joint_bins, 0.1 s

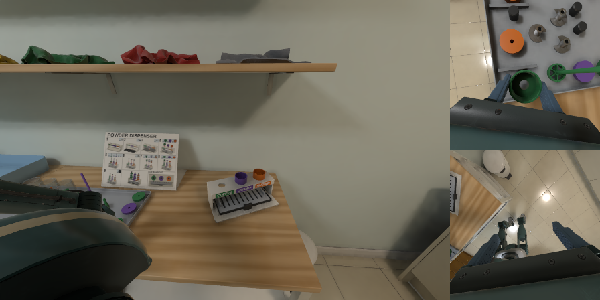R joints 155 38 -125 81 -44 109 -144, 404 -255 497, 0 0 -100, 0 -100 0, 110. L joints 47 124 -96 127 53 -53 -54, 122 588 62, -7 41 -91, 98 18 1, 57. Torso joints 414. Base. Head 34 27. Camera 105 52 553, 74 50 -45, 56 -83 0

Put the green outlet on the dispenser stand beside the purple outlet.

128 128 128 128 128 128 128 255 128 130 130 129 130 128 126 124 128 128 128 128 128 128
